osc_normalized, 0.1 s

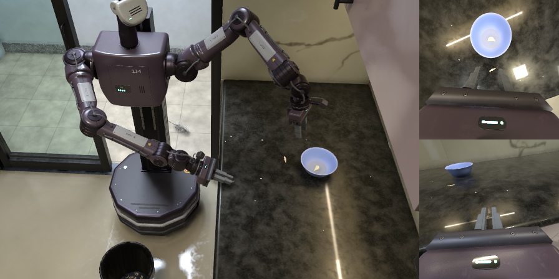R 442 421 863, 17 94 -29, 98 -18 0, 11. L 311 689 1018, 10 19 -98, 88 -47 0, 40. Camera 1419 399 2140, -68 -4 -73, -6 100 0

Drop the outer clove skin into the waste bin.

[0.000, 0.000, 0.000, 0.000, 0.000, 0.000, 0.86, 0.000, 0.000, 0.000, 0.000, 0.000, 0.000, 0.26]
